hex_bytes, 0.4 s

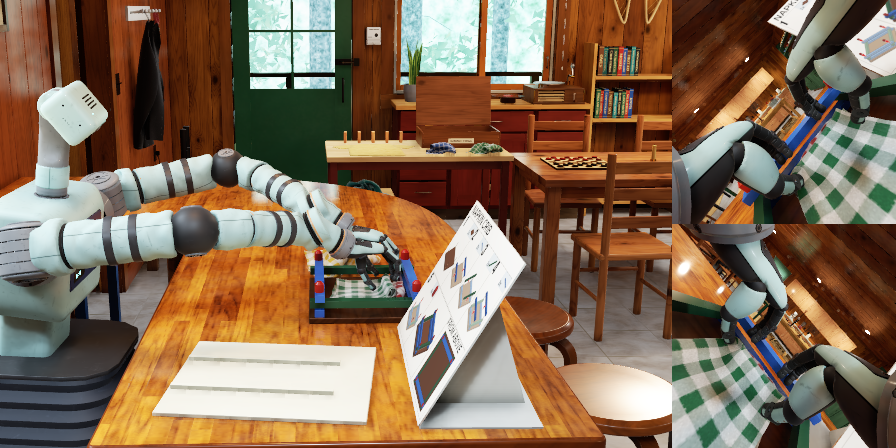R 98 562 1737, 36 93 9, 89 -37 27, 36, tips 13 15 105, 18 64 106, 3 64 105. L 105 563 1823, 37 92 -8, -91 38 18, 24, tips 13 -21 104, 18 -57 105, 3 -58 105. Base. Camera 1626, 0 24 97, 100 0 0

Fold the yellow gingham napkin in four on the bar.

7DC79454083D84D7CB8DD8008008008008008008008008007468474D671D80B82AB26800800800800800800800800800800800800
